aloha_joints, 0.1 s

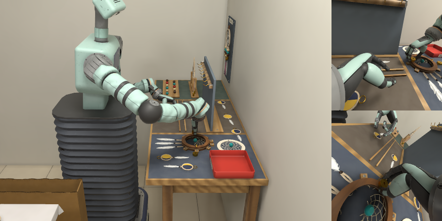R joints 57 50 -64 88 114 -60 -34, 485 -129 37, 0 0 -100, 8 100 0, 17, tips 12 25 104, 20 55 105, 5 53 104. L joints -2 13 -34 130 18 -69 89, 369 15 75, 18 -72 -67, -97 -24 0, 15, tips 13 -20 104, 13 -58 105, 5 -36 62. Torso joints 266. Base. Camera 345 -1509 798, 0 91 -42, 100 0 0
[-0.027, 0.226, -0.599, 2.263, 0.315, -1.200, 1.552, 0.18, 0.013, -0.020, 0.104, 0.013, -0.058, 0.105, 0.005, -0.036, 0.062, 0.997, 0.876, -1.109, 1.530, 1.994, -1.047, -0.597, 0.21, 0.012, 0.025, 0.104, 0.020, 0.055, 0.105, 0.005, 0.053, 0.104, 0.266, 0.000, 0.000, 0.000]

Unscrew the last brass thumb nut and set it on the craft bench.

[-0.028, 0.226, -0.599, 2.264, 0.314, -1.200, 1.551, 0.19, 0.013, -0.020, 0.104, 0.013, -0.059, 0.105, 0.005, -0.036, 0.062, 1.034, 0.808, -1.093, 1.405, 2.177, -1.270, -0.834, 0.03, 0.014, 0.038, 0.100, 0.019, 0.047, 0.103, 0.005, 0.047, 0.102, 0.266, 0.000, 0.000, 0.000]
